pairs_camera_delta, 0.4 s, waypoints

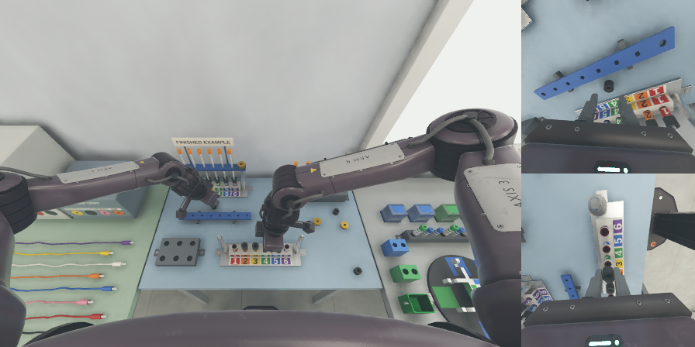R 18 211 638, -14 61 78, 0 79 -61, 20. L -184 101 785, 15 37 92, -87 -40 31, 38. Base. Head 0 52. Camera 1588, 0 -61 -79

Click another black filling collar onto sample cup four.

R: position x=+0 y=+3 z=+4 grip=-10 | L: position x=+0 y=+0 z=+0 | base forward=+0 left=+0 turn_left=+0.0
